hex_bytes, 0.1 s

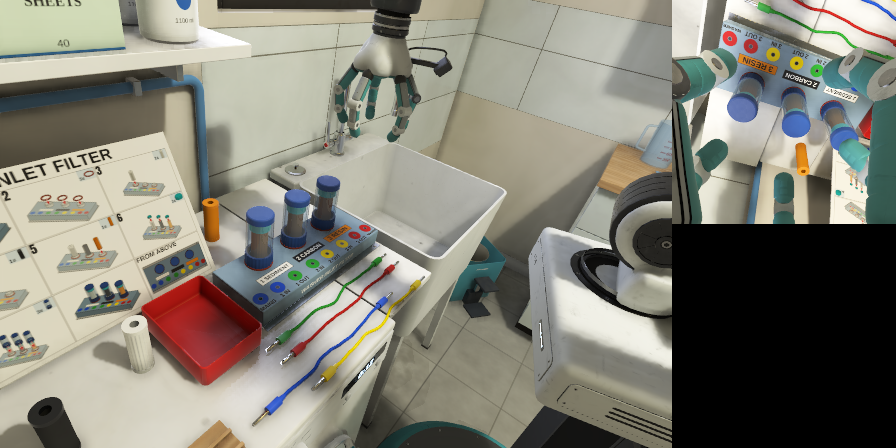R 103 247 699, 1 100 0, -95 1 -30, 98, tips 0 -62 147, 52 -17 147, 32 44 147, -32 44 147, -52 -17 147. Base. Camera 599, 8 57 82, 99 -14 0

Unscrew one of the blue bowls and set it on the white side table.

7A981D86B7F580A8E5733800822800800800800800800800800800800800800800800800800
